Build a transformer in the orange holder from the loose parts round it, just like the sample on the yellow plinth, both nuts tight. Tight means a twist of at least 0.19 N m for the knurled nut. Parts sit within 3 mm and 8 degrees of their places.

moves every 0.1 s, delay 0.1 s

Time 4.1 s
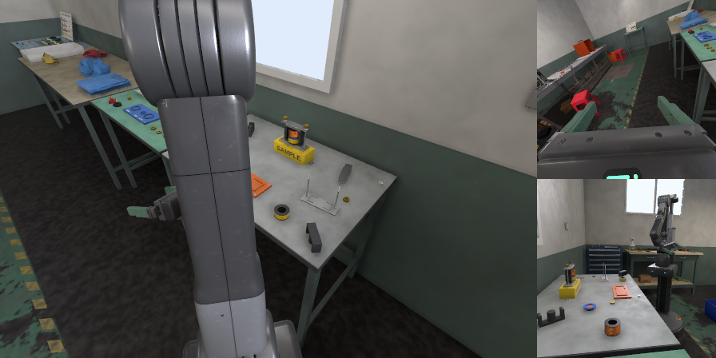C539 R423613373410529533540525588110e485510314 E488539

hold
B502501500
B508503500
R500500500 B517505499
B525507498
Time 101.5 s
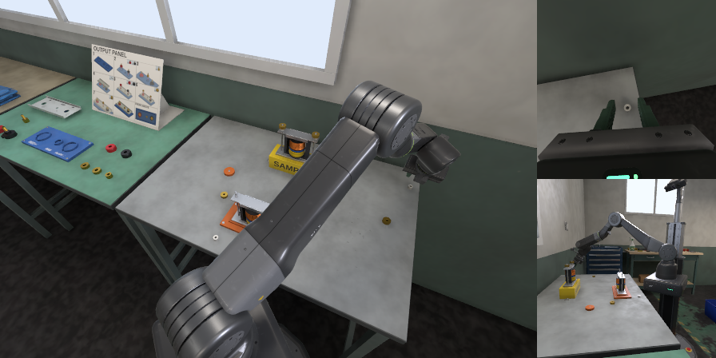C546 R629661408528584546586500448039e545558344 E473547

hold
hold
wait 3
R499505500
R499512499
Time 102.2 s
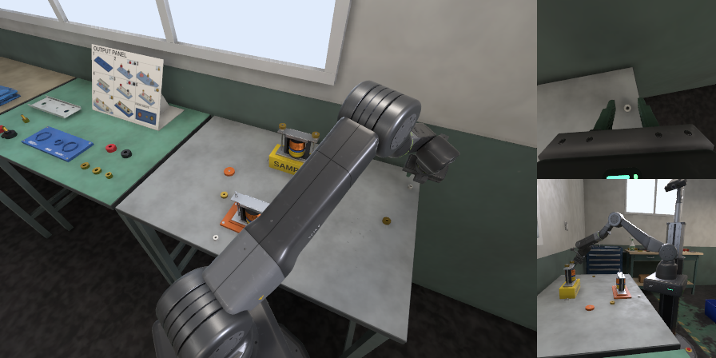C546 R630661408529584546586499448039e545558344 E473547

R499519499
R500523499
R500519500
R499512500
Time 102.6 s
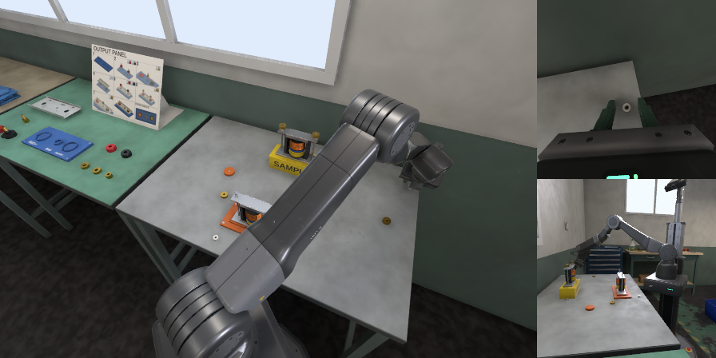C546 R630670408528584546586499448039e547563345 E473547

R499505500501500500500
hold
hold
R499499499500500500461
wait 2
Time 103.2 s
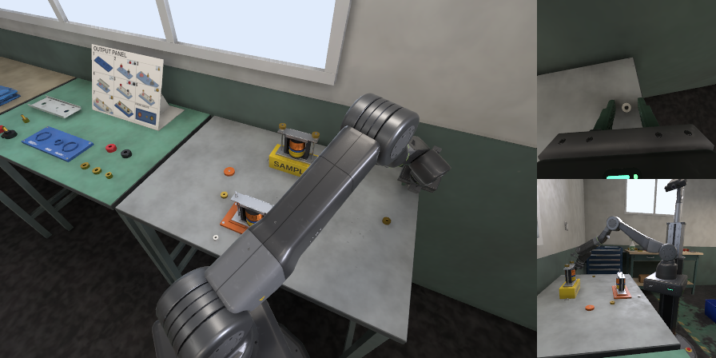C546 R630672408528584547586500448039e548565346 E473547

hold
hold
hold
hold
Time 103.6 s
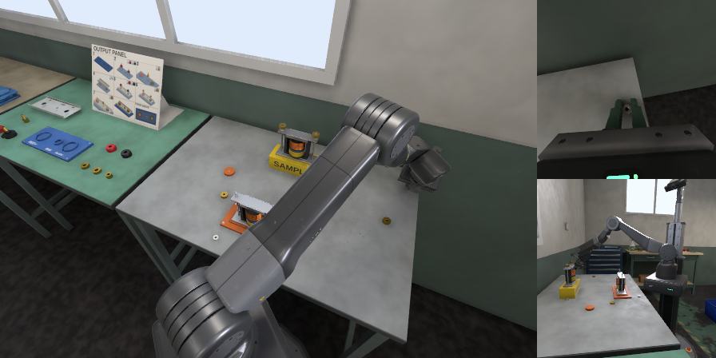C546 R630672408528584547586500448014e548565346 E473547

hold
R496495499
R491490497500499500500
R481483493500496500500
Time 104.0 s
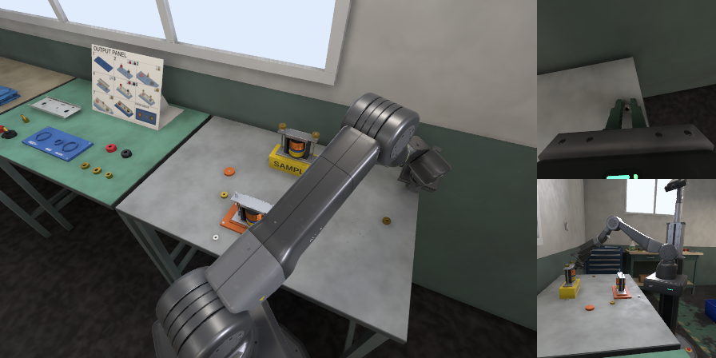C546 R628671408528584547586500448014e547562345 E473547

R470480489500494500500
R461479486500492500500
R455480485500490501500
R453482484499490501500
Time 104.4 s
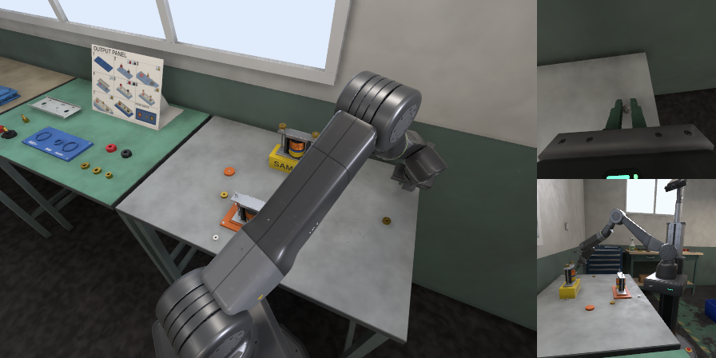C546 R617664404525583549590500456014e541551342 E473547

R452483483499490501500
R451484483500490500500
R451484483500490500500
R451485483500490501500
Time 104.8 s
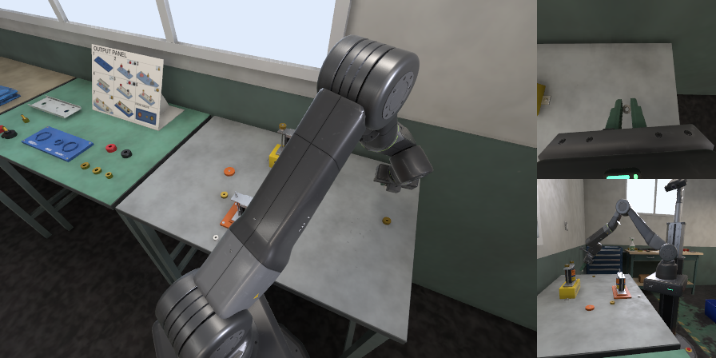C546 R596656396517584552595500469014e531537335 E473547

R451485483500490501500
R451485483500490501500
R451485483500490501500
R451486483500490500500
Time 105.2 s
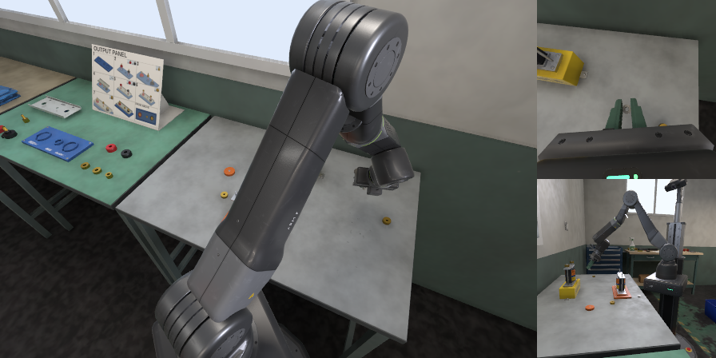C546 R575650389509584554599500484014e521525328 E473547

R451486483500489500500
R451486483499489501500
R451485482499490501500
R451486482500490500500
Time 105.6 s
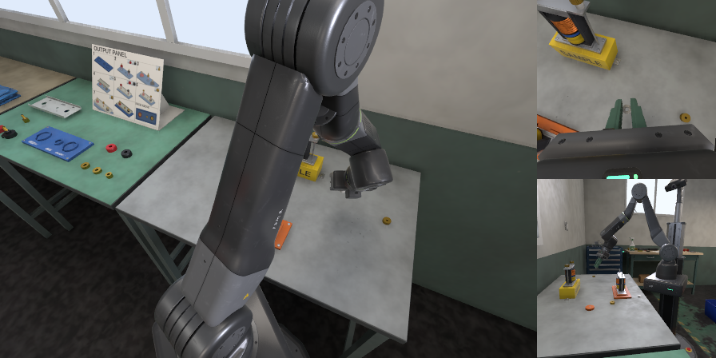C546 R554644381501584554600500499014e509517320 E473547

R451486482500490500500
R450487483500490501500
R450487482500490501500
R451489482500489501500
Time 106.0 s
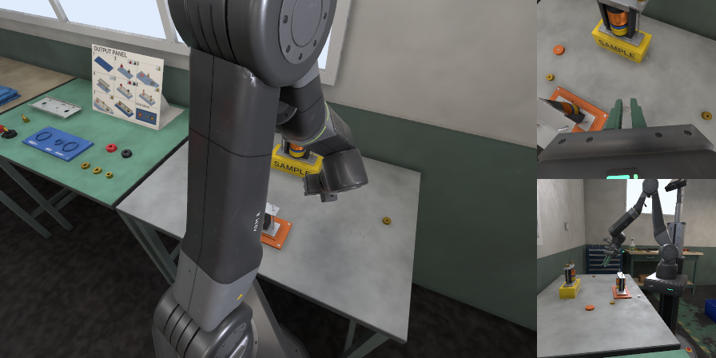C546 R532637374493584554599500514014e496510310 E473547

R451490482500489500500
R455493484500491500500
R461497486500492501500
R473503490500494501500
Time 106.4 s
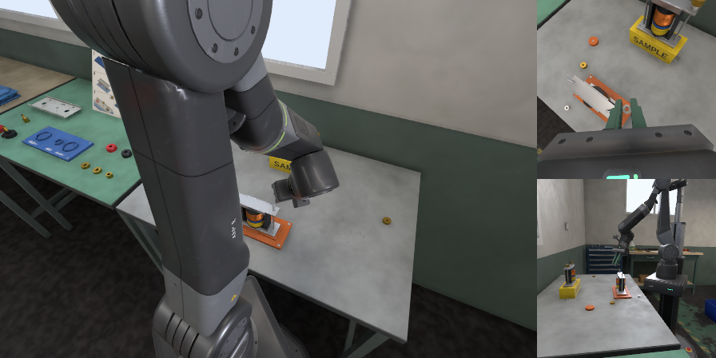C546 R509633365484584552595499530014e482505297 E473547

R486506495
R495504498
R498501499
hold
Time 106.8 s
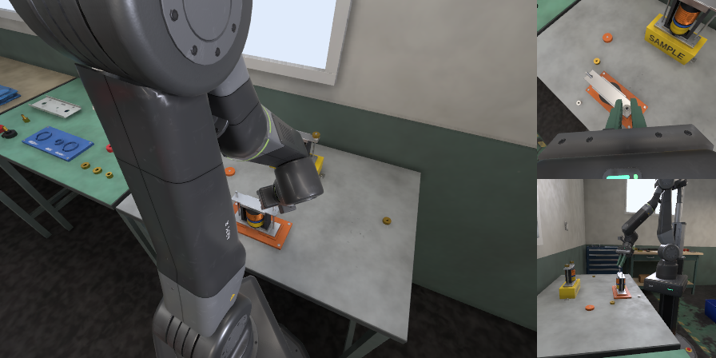C546 R504635363482584551594500534014e482505297 E473547

hold
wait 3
R499504502500499500500
R499508503
R499509503
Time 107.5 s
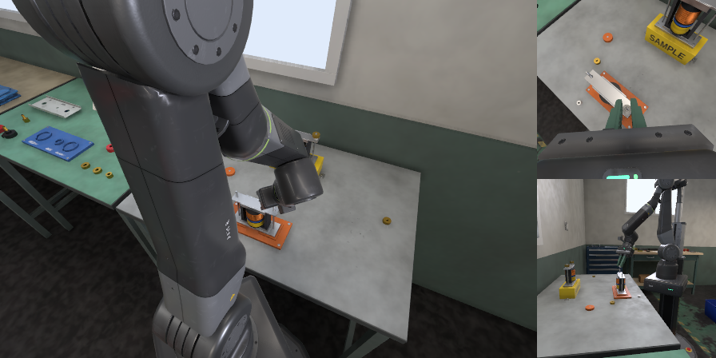C546 R504636364481584551594500534014e483505298 E473547

R499508501
R499511499
R499515500
R500513500
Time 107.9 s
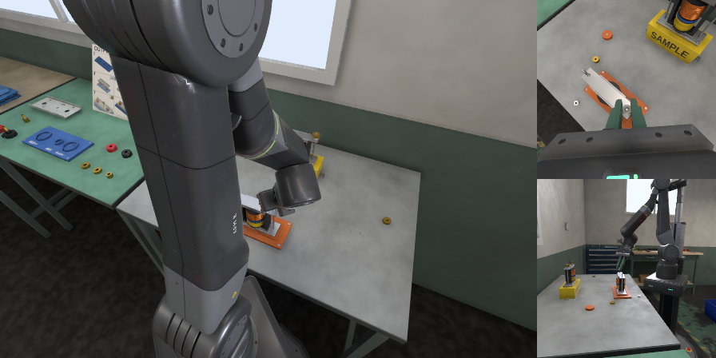C546 R503640364481584551594500535014e486506304 E473547

R500508499
R499504500
R499501500
hold
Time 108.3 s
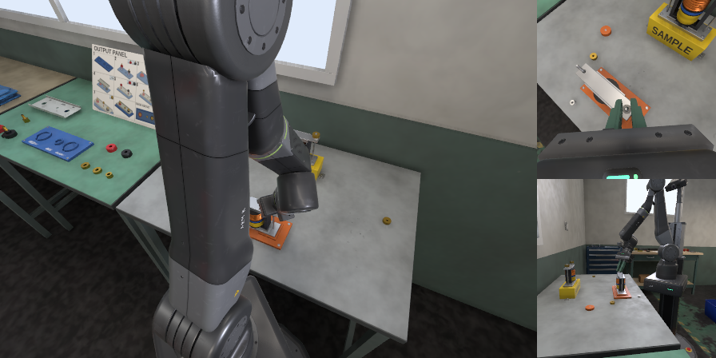C546 R504644364481584551594500534014e489508308 E473547

hold
R499501500500500500516
hold
hold
hold
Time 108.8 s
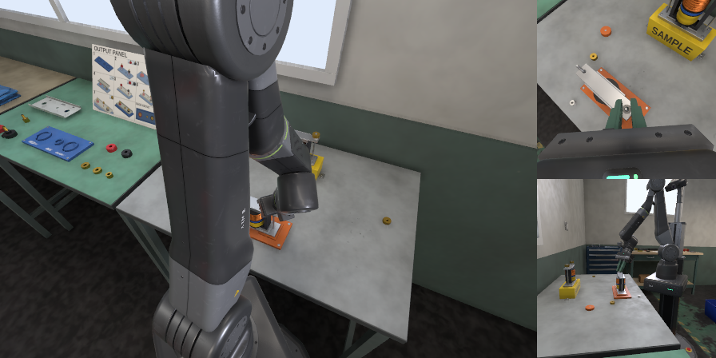C546 R504644364481583552594500534015e489508308 E473547

hold
hold
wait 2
R499493500
R497486499500499500500
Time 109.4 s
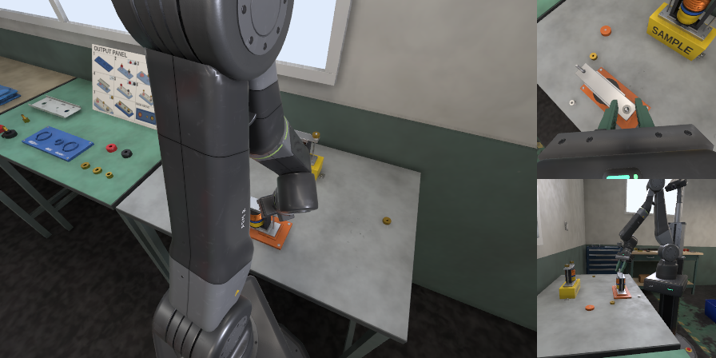C546 R503644364481584551594500534030e488508307 E473547

R487479497499495499500
R476477495498492499504
R463489494497488498500
R454506492496484498507
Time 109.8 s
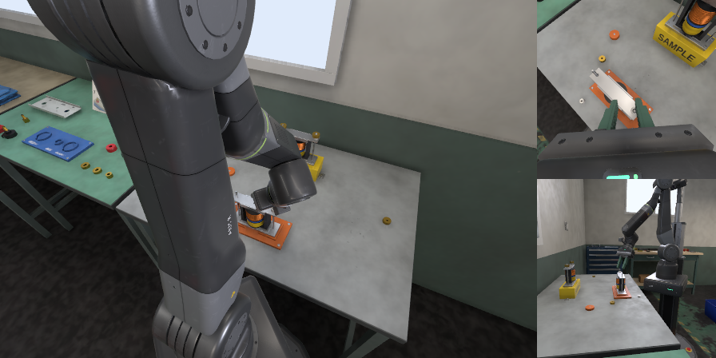C546 R496636363478585548590500543030e479505296 E473547

R452519492496483498500
R453525492497484498508
R454529491497484498500
R457531492497485498500
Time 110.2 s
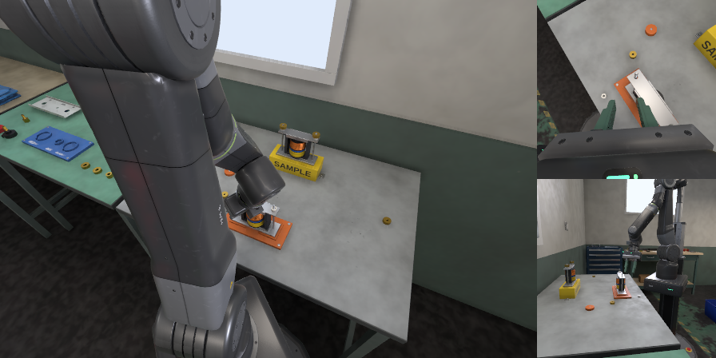C546 R478643360471588538579500561038e477506302 E473547

R463531493497487498500
R470529494498489498500
R481523496499493499500
R492516498
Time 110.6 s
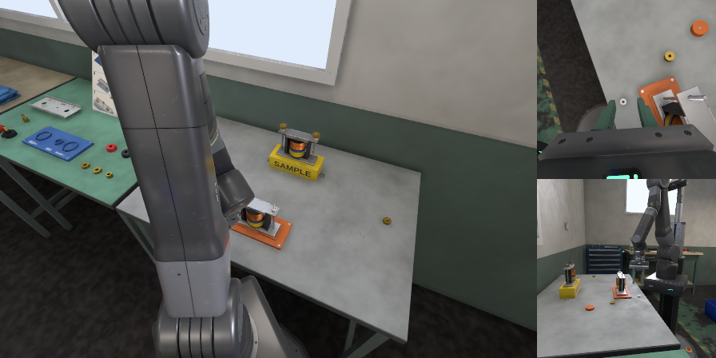C546 R461656357468591528565500576038e473511321 E473547

R498508499500499500500
hold
hold
hold
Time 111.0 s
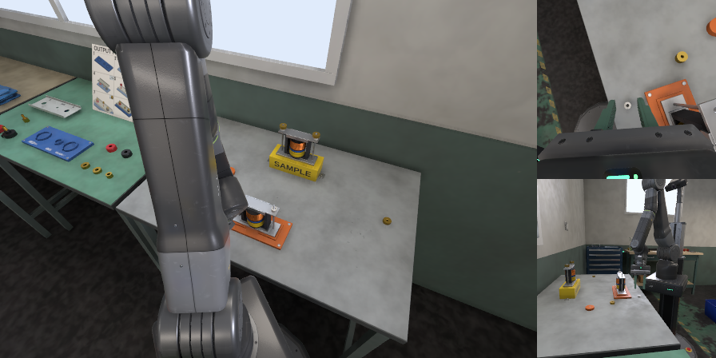C546 R459661356468591526563500578038e472514328 E473547

hold
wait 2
R500506500
R500512500500500501500
R500519500
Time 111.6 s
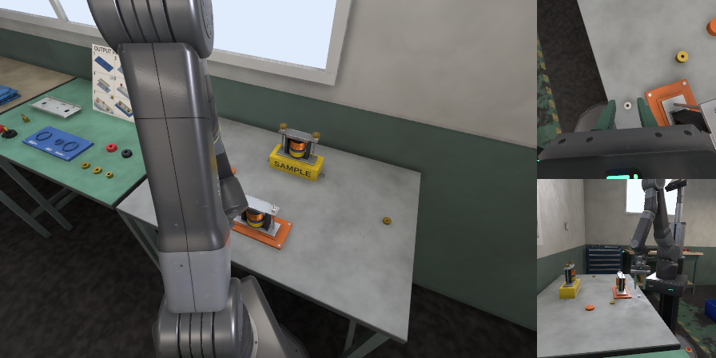C546 R459663356468591526563500578038e474516333 E473547

R500523500
R500520500
R500513500
R501506499
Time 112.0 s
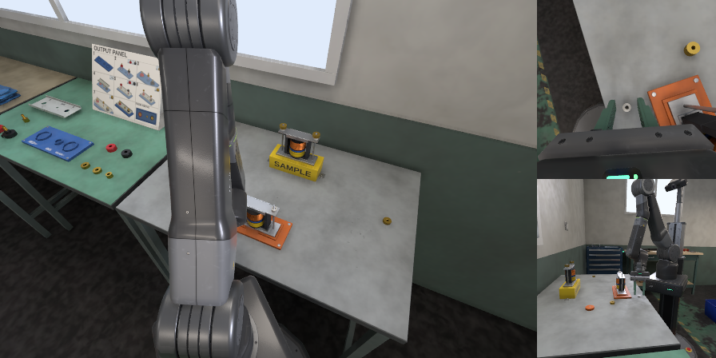C546 R459671356467591526563500578038e478523344 E473547

hold
hold
R499499499500501500462
hold
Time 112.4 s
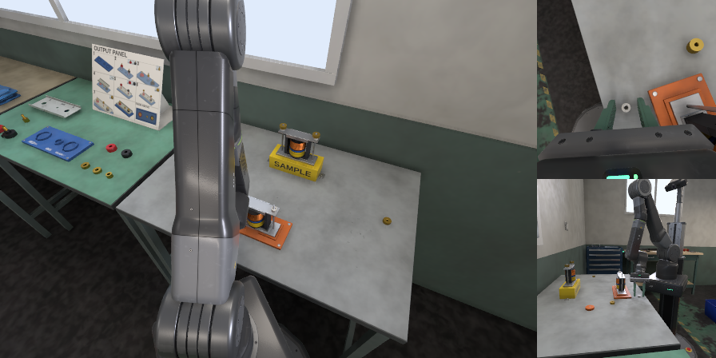C546 R459672356467591526563500578038e479525347 E473547

hold
hold
hold
hold
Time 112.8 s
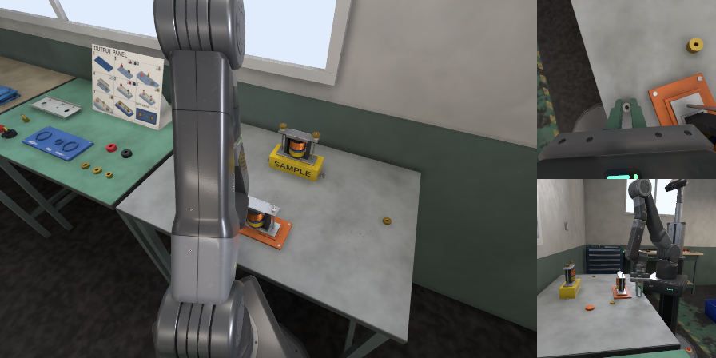C546 R459672356467591526563500577014e479525346 E473547

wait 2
R501495500
R502488501
R504478504500502500500
R506469508500504500500
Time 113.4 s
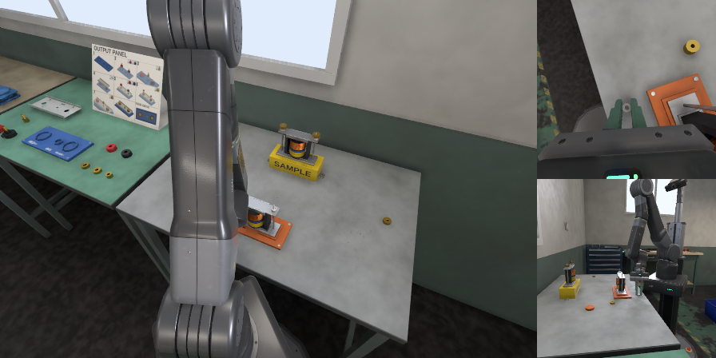C546 R460670357467591526563501577014e478522343 E473547

R510461512500505500500
R514457515500506499500
R515456516500507499500
R516457518501508499500
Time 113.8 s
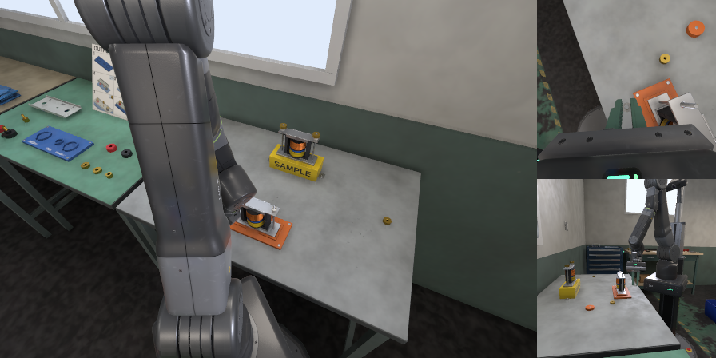C546 R465651363469591529570501572014e474508313 E473547

R517458520501509499500
R517461520500509500500
R517475520500508500500
R516492518500507500500
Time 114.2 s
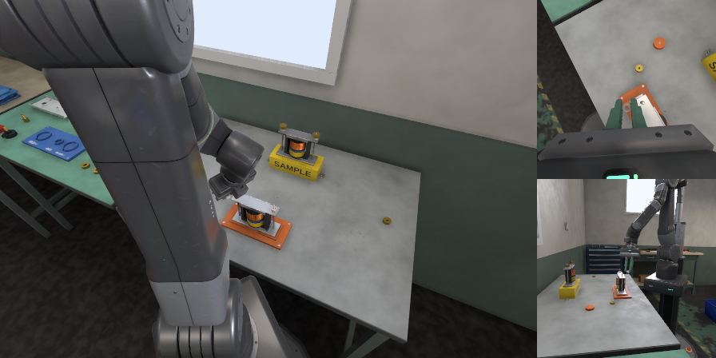C546 R472635371473590533577500563014e474505300 E473547

R509505512500505500500
R503510504
hold
R500502499
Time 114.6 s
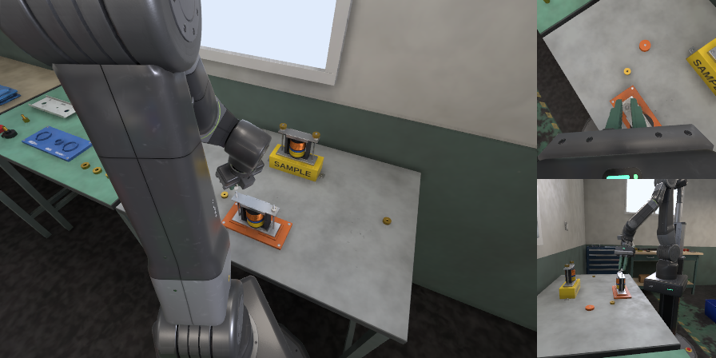C546 R476635376475590535582500558014e475506303 E473547

hold
hold
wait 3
R499503499
R499507499
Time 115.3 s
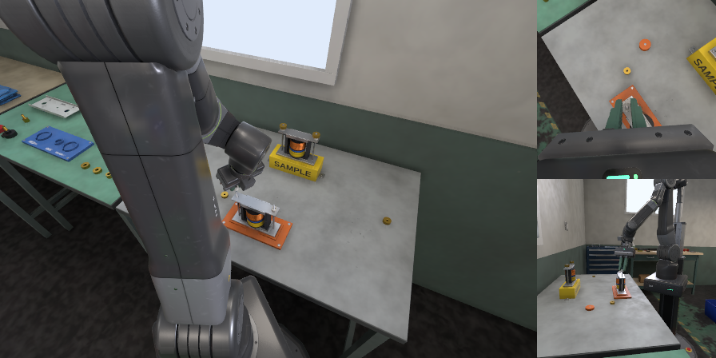C546 R476636376475590535582500558014e475506304 E473547

R499508500
R500508500
R500512500
R500514499
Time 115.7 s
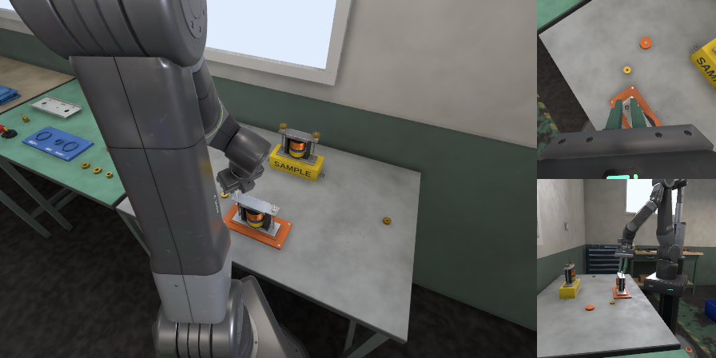C546 R476639376475590535582500558014e475507308 E473547

R500512499
R500508499
hold
hold
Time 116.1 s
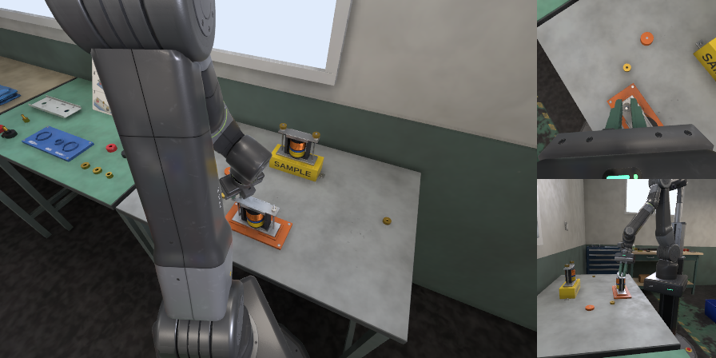C546 R476644375475590535582500558014e476508314 E473547

R499500500
hold
R500500500499500500516
hold
hold
